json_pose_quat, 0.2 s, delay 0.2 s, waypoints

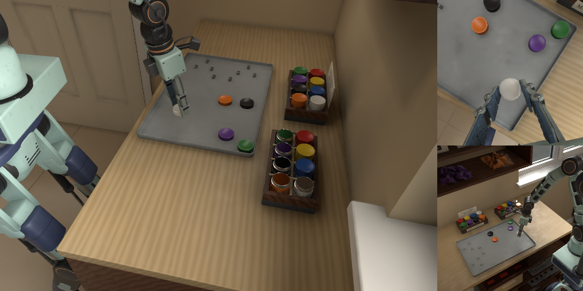R 431 135 90, 16 12 -98, 64 -77 1, 45. Base. Camera 613 -589 637, -7 72 -69, 99 12 3
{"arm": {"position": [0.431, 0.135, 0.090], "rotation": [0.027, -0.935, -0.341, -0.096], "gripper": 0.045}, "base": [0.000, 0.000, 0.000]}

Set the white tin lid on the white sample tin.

{"arm": {"position": [0.474, 0.107, 0.100], "rotation": [0.030, -0.934, -0.342, -0.098], "gripper": 0.036}}
